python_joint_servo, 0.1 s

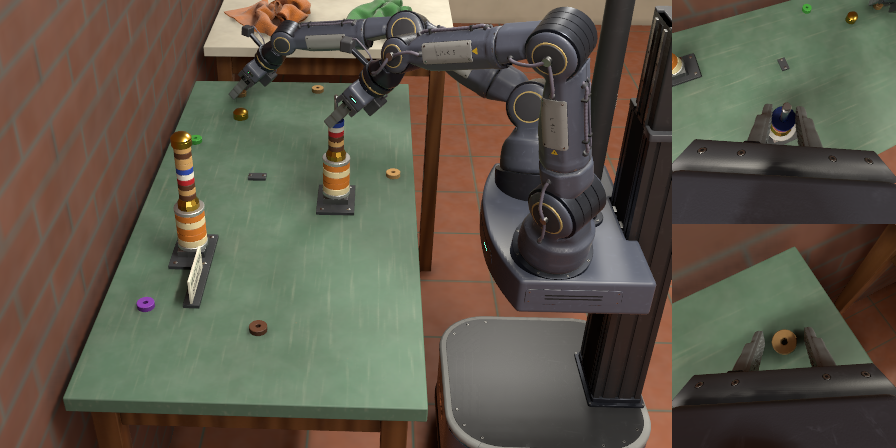R joints 22 63 6 30 -32 40 11, 772 -505 777, 60 -26 -75, -39 -92 0, 51. L joints -45 16 -15 103 -24 32 15, 498 8 960, 58 -31 -75, -46 -89 0, 29. Torso joints 343. Base. Camera 429 1582 1760, 4 -83 -56, -100 -4 0
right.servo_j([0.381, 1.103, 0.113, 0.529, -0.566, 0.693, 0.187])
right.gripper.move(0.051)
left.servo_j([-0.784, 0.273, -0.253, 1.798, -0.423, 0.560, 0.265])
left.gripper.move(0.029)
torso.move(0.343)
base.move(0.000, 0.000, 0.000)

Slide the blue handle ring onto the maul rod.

right.servo_j([0.380, 1.108, 0.115, 0.520, -0.565, 0.698, 0.184])
right.gripper.move(0.011)
left.servo_j([-0.782, 0.275, -0.252, 1.796, -0.421, 0.560, 0.263])
left.gripper.move(0.045)
